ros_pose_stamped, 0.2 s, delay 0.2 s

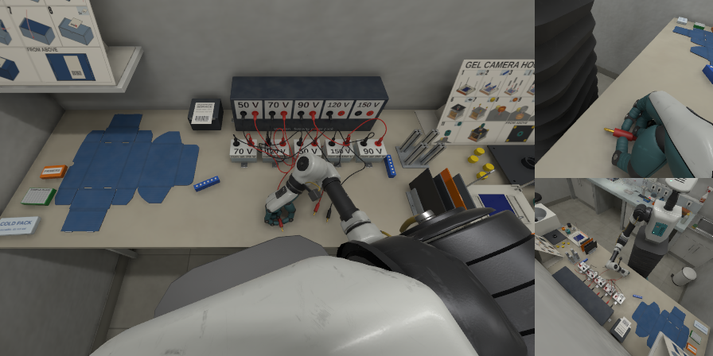R 257 -143 -4, -46 8 -89, 18 98 0, 2, tips 18 33 106, 19 56 108, 6 44 74, -10 40 66, -21 39 59. Base. Head -20 60. Camera 54 -26 713, 46 -17 -87, -34 -94 0
pose: {position: {x: 0.2569, y: -0.1433, z: -0.0038}, orientation: {x: -0.086, y: -0.967, z: -0.020, w: 0.239}}
gripper: {position: 0.0021}
thumb: {thumb_x: 0.0178, thumb_y: 0.0328, thumb_z: 0.1059}
index: {index_x: 0.0190, index_y: 0.0562, index_z: 0.1078}
middle: {middle_x: 0.0061, middle_y: 0.0436, middle_z: 0.0739}
ring: {ring_x: -0.0098, ring_y: 0.0404, ring_z: 0.0661}
little: {little_x: -0.0210, little_y: 0.0394, little_z: 0.0594}
base: {forward: 0.0000, left: 0.0000, turn_left: 0.000}
head: {pan: -0.350, tilt: 1.051}

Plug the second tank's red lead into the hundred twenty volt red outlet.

pose: {position: {x: 0.2565, y: -0.1437, z: -0.0047}, orientation: {x: -0.087, y: -0.967, z: -0.020, w: 0.239}}
gripper: {position: 0.0005}
thumb: {thumb_x: 0.0213, thumb_y: 0.0603, thumb_z: 0.0885}
index: {index_x: 0.0243, index_y: 0.0332, index_z: 0.0891}
middle: {middle_x: 0.0061, middle_y: 0.0436, middle_z: 0.0698}
ring: {ring_x: -0.0098, ring_y: 0.0404, ring_z: 0.0617}
little: {little_x: -0.0200, little_y: 0.0394, little_z: 0.0559}
base: {forward: -0.0001, left: 0.0000, turn_left: 0.000}
